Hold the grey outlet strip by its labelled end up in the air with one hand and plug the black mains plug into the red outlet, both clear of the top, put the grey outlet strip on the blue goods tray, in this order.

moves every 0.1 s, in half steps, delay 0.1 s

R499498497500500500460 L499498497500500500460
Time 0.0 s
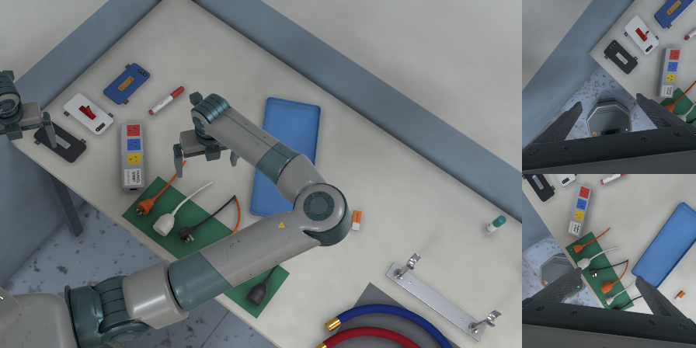C564 R510862425500600500596500527128e563775361 L396873437500600500596500527128e333838390

R491502508502502501460 L520500505501504504460e520478509
R481510525504502501462 L551506517499508510460e549436523
R467520542506504500500 L590510514506520508460e561418527
R455530550508504501500 L616514495514530503460e554418522
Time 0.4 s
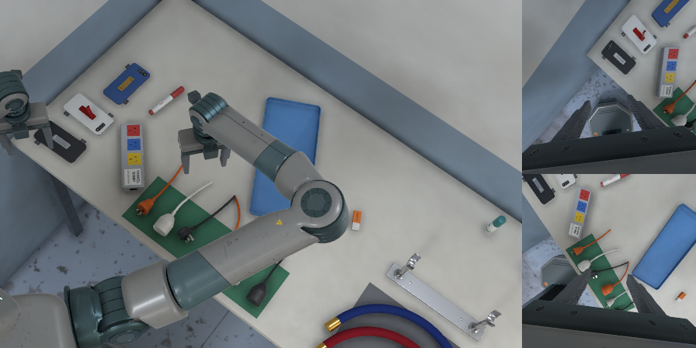C564 R508863428500600501597500526084e561773365 L403874440496600500597504523055e339831393

R443534555510506501500 L633518469525542494475e538448513
R431538553510508501500 L641520447532548486500e536486506
R423540552511508504500 L645520435536552483500e534512501
R418542548511508504500 L649520428537554479500
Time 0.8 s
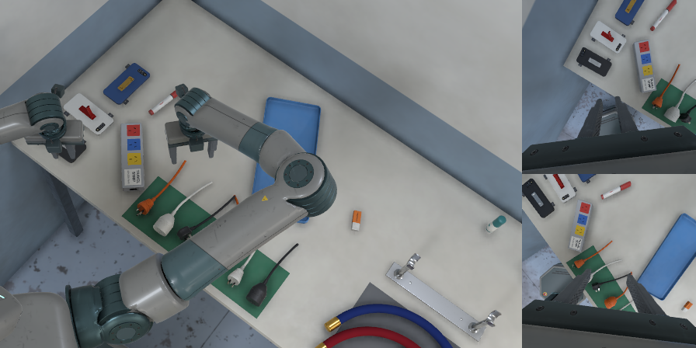C564 R500869436500600505597499523084e555769373 L422877436500599514600500502030e344825395

R417544546513508505500 L652520427537554479500
R414544541514508503500 L655518424537556477500
R411544533513508505500 L654516421537556477500
R409544526513508505500 L650514418539556477500
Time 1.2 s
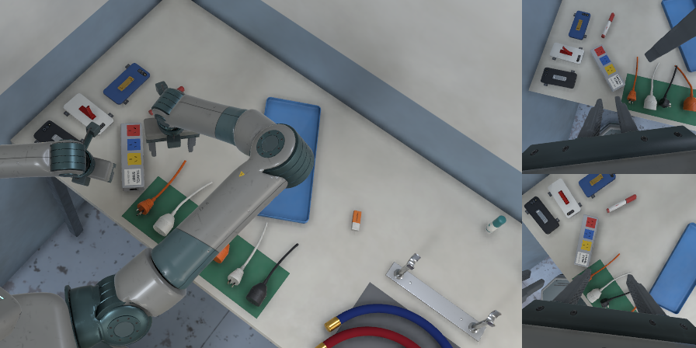C564 R484878445499599512598499517084e540765390 L451881423521592534594491466030e353831394

R409542518513508505500 L651514416539556477500e558554484
R414538511511506504500 L650514414542556476500
R419534502511506504500 L645514416539552477500
R428530494509506503500 L633512419539548479500
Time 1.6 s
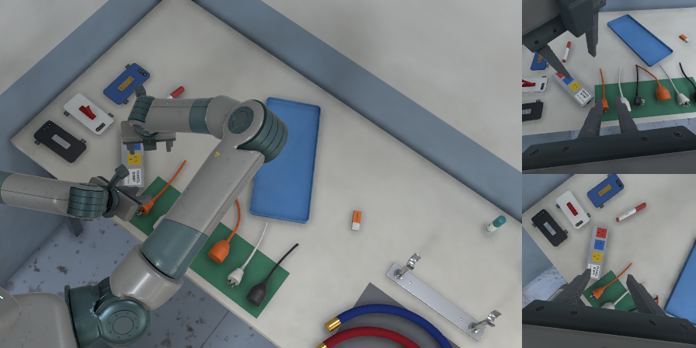C564 R472884447498598518599499514084e530764398 L473884412541581543579492440030e361838392

R437524487508504503500 L613508429534542482500
R445520481506504502500 L592506436529536482500
R460514482 L560502453522526486500
R475506487 L531502472
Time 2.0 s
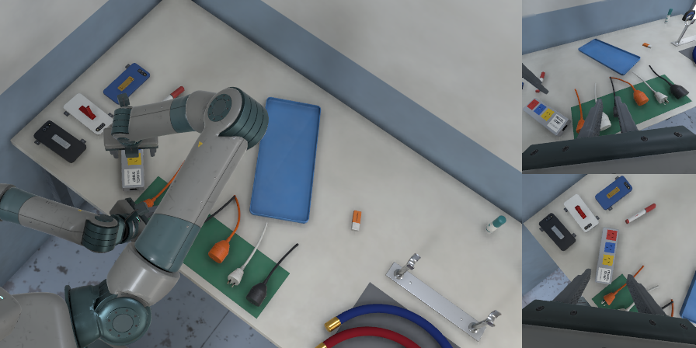C564 R461889445498597522599500511084e519765406 L494886400560566545561499421030e371846389

R489500494502500501500 L510498489
hold
hold
hold
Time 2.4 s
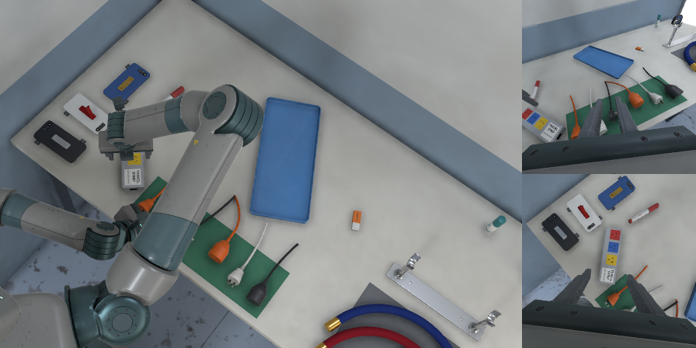C564 R459889445497597523599500511084e519765406 L495886399562564545559500419030e371847388

hold
hold
R498496495
L497496497
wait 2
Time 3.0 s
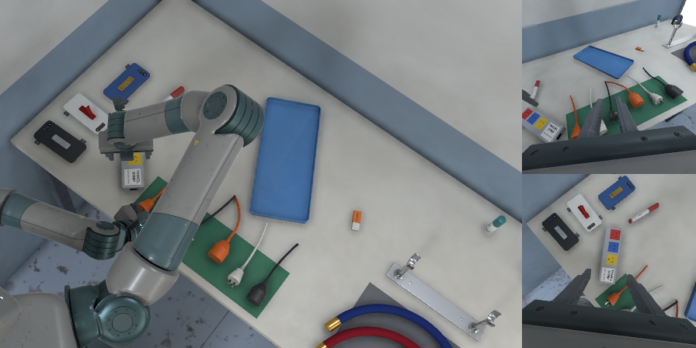C564 R459889444497597523599500511084e519765406 L495886399562564545559500419030e371847388

hold
L499500497
R499506497e502516501 L499508497e501502503
R499522497e502530501 L499524497e501518503
R499542497e499548502 L499542497e501536503
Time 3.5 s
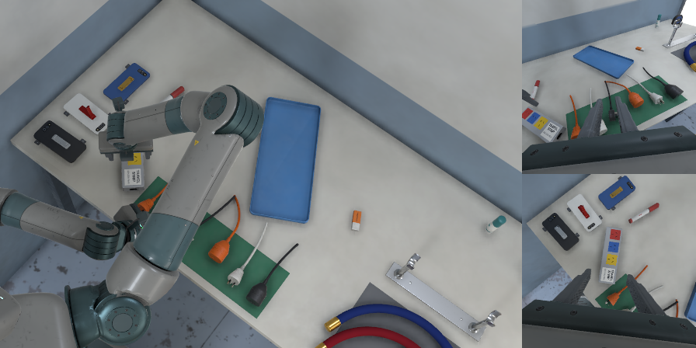C564 R459890444497597523599500511084e519767406 L495887399562564545559500420030e371847388

R499558497e498560506 L499558497e500556500
R499564497e497564508 L499562497e499562497
R499558497e498560506 L499558497e499558497
R499550497e499556504 L499550497e500552500
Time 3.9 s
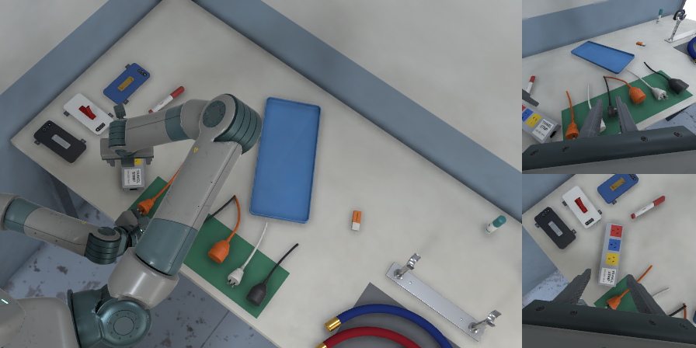C564 R459901444497597523599500511084e519776407 L495897399562564545559500420030e371857388

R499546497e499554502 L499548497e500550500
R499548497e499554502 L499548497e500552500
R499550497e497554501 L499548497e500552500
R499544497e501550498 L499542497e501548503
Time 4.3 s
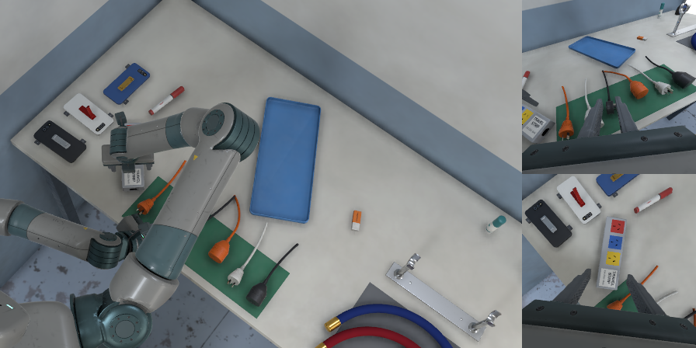C564 R459909444497597523599500511084e519785407 L495906399562564545559500419030e371865388

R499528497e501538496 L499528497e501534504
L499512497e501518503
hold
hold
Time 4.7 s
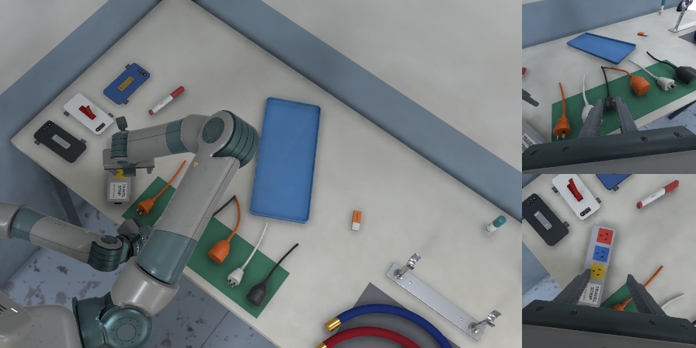C564 R459913444497597523599500511084e519789406 L495909399562564545559500420030e371869389

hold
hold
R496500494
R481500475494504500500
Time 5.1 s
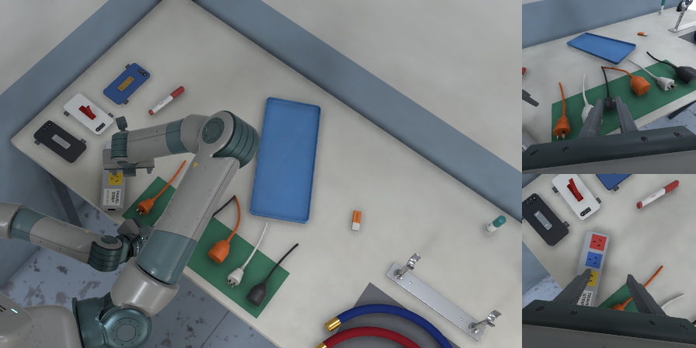C564 R459913444497597523599500511084e519789406 L495909399562564545559500419030e371870389

R463502454485508499500e475510519 L496500499499500502500
R446502435478510497500e472518526
R440502427475510498500 L496498501499502502500
R444502430475510498500 L498498499
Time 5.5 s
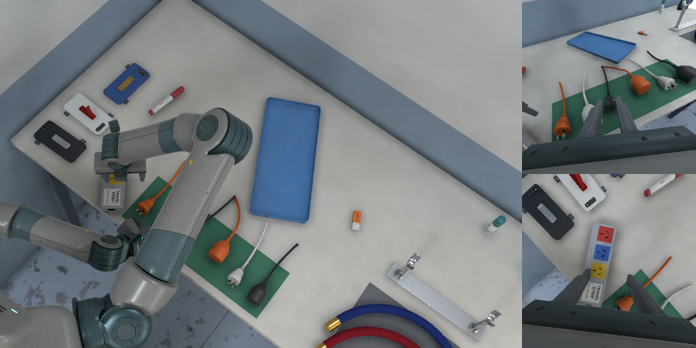C564 R454913437499599515600500507084e516790408 L495910399561565545559500419030e371869389

R454502442479508499500 L498498499
R469500462
hold
hold
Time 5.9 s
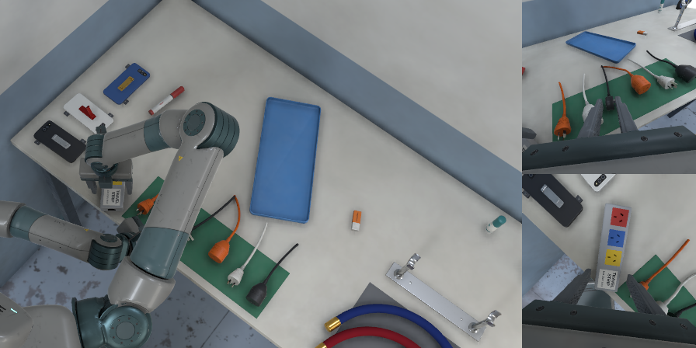C564 R447914428500600504600499502084e509791412 L494910399561565544559500419030e371869389

R499498496
hold
hold
R499524497 L504518501
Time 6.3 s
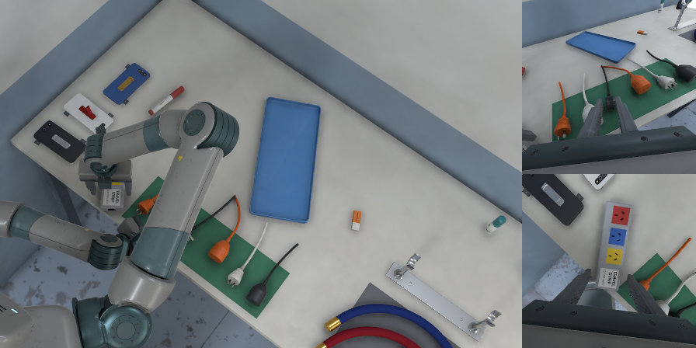C564 R447914428500600504600500502084e509791412 L495910399561565544559500419030e371869389

R501548498 L509536505
R501562498 L513546506
R500554500 L511540506
R499534497 L506524502
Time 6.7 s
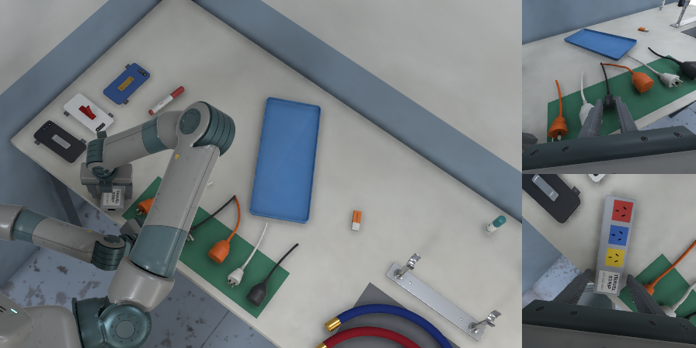C564 R447923428500600504600500502084e507796415 L496916400561565544559500419030e372873387

L501510498
hold
R499498497
hold
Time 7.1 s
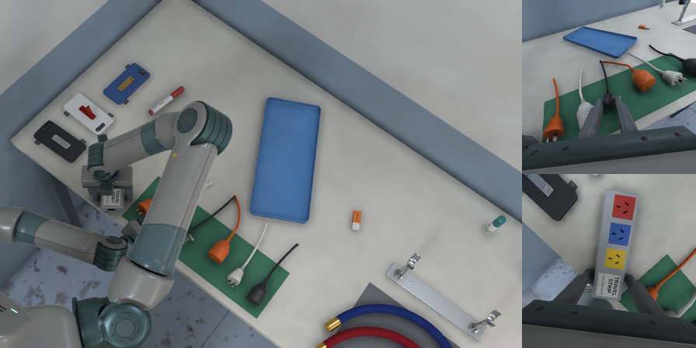C564 R447925428500600504600500502084e506797416 L497918400561565544559500419030e372874387

hold
R499498497500500500460 L499498497500500500470
R499498497500500500460
R499498497500500500460 L501498498
R499498497500500500490
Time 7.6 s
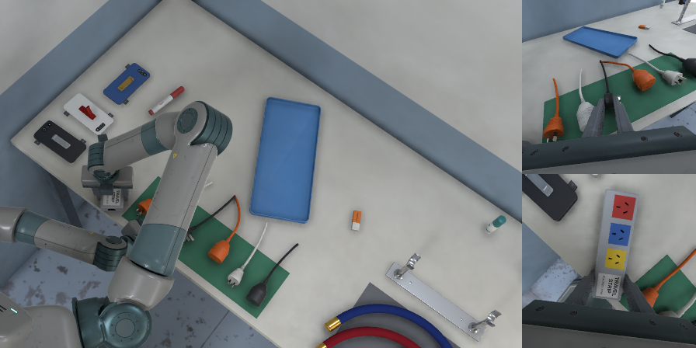C564 R447925428500600504600500502062e506797416 L497918400561565544559500419021e372874387

R499498497500500500490
R499498497500500500490
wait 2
R499468497 L492476493
R501434498e520466477 L483450488e489470515
R509396499500490500500e544448458 L476420483503502499500e482452521
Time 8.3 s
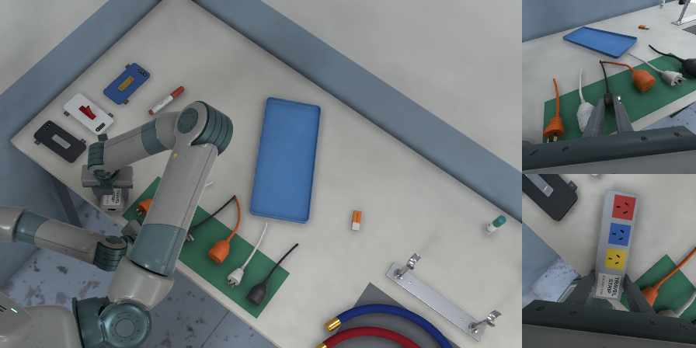C564 R447921428500600503600500502062e507795414 L496915400561565544559500419021e372872388

R523380500500478500500 L473404480507504498500
R544398502499456502500 L475398487518514496500
R563428502499440504500 L480400497530522491500
R575458502499428504500 L490418509540532488500
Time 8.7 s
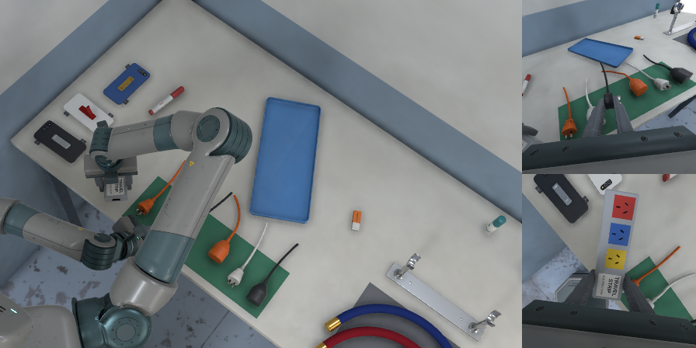C564 R453904429498600503597501523062e520788405 L492899398565560546554506416021e367863391

R581474504499424504500 L499436516545536486500
R581478504499422504500 L504450520549538485500e438486508
R581480504499422504500 L504456520550538483500e439494505
R581480504499422504500 L504456518552540484500
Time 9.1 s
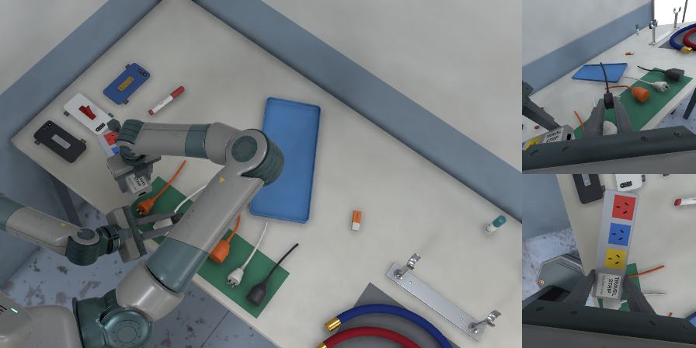C564 R467901430494600499578505562062e537793395 L492890401579543544536526411021e357860393

R581482504499422502500 L504458518550540483500
R582482502499422504500e565548450 L504458518552538484500
R581480504499422504500e561548451 L503458516550538483500
R583480503499422504500 L504458514550538483500
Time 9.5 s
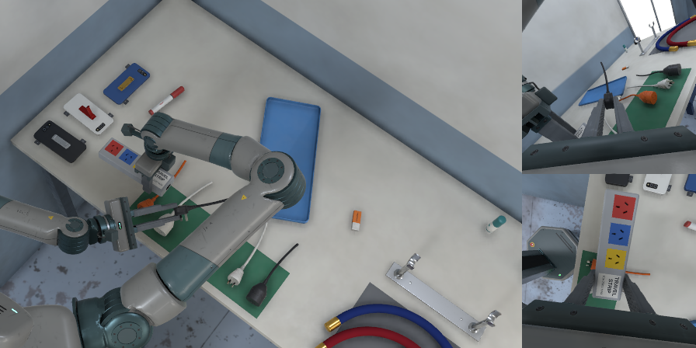C564 R479898431493600496548507587062e546798389 L493884404589526537522547414021e350860393

R583480503499422504500 L502460513550538483500
R583480503499422504500 L502460513550540483500
R582480502499422504500 L500462513552538484500
R583480503499422504500 L500462513550538483500
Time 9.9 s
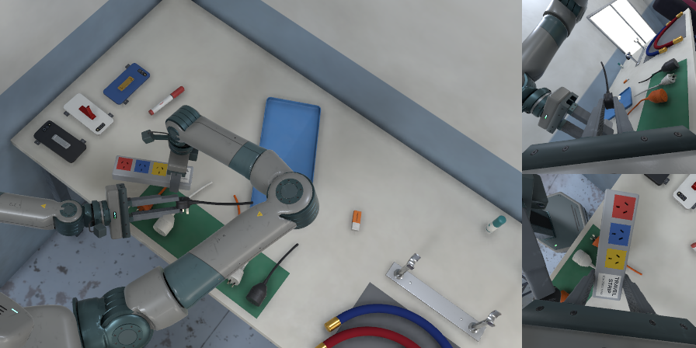C564 R494895432493599491499509600062e557807379 L494877407598508518507571430021e343865391

R583480503499422504500 L499462510549538485500
R583480503499422504500 L498464512549538485500
R583480505499424504500 L496464511551538486500
R577482503499430504500 L497466509550538483500
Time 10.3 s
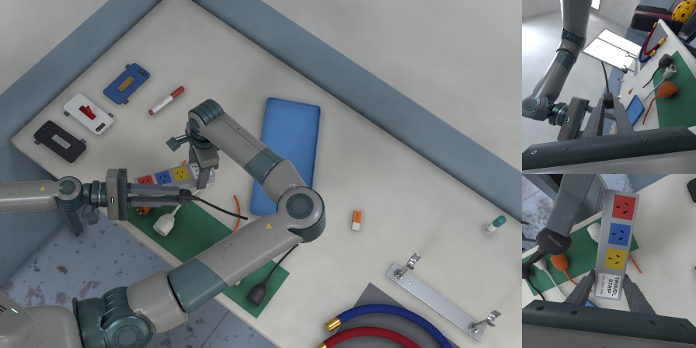C564 R509892433495599487455509589062e561812374 L494871410600498497500588453021e345870389

R571484503497436501500 L497466509548536485500
R558486503499446502500 L496470507543534485500
R544486502499458502500 L496476505538530488500
R527490501499474502500 L495488502529522491500
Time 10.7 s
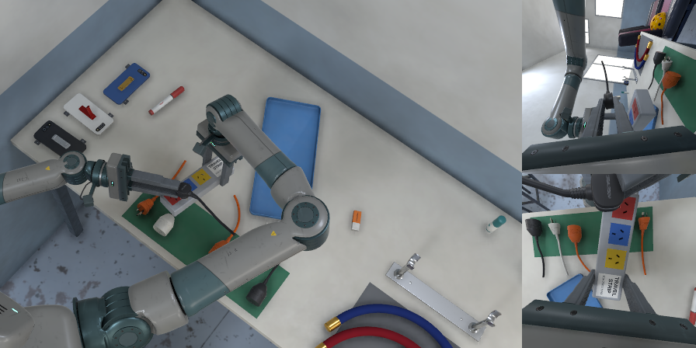C564 R518891434498599486430509571062e563814371 L494867412597494478500597475021e351873389

L498500499522516493500
L497506497
hold
hold
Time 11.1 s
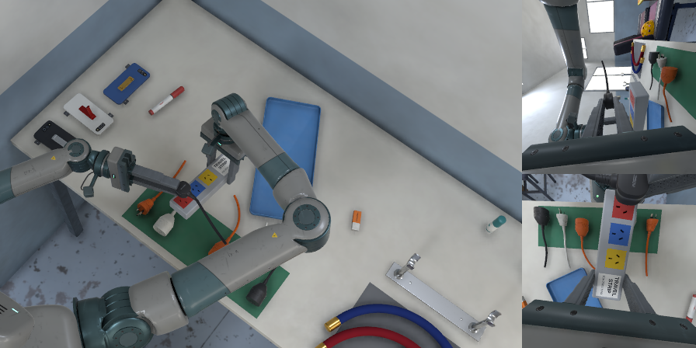C564 R521890435499599485425509565062e563815371 L494867412595494468502599487021e357873389

hold
L499498497
hold
L498504499501502498500
L498516499501502496500
L498524499501504496500
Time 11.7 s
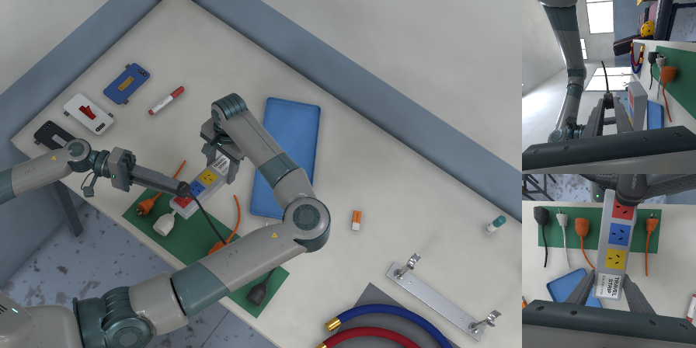C564 R521890435499599485425509565062e563815371 L494868412594493468503599487021e358874388

L499528497501502496500
L498522495
L498516495
L498508495
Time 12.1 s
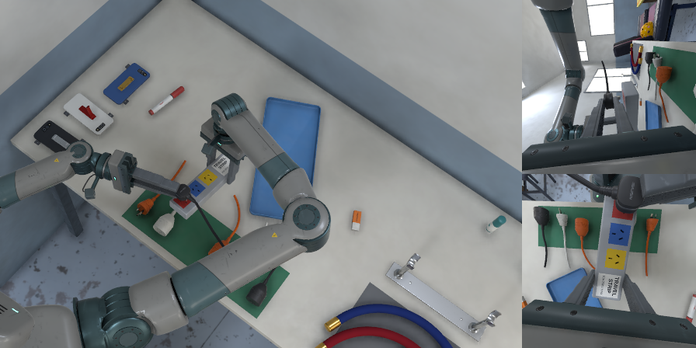C564 R521890435499599485425509565062e563815371 L494872412594492467504599488021e359877387

L499506496
L499506496
R499496496497500501500 L499506496
R499494496 L499508496
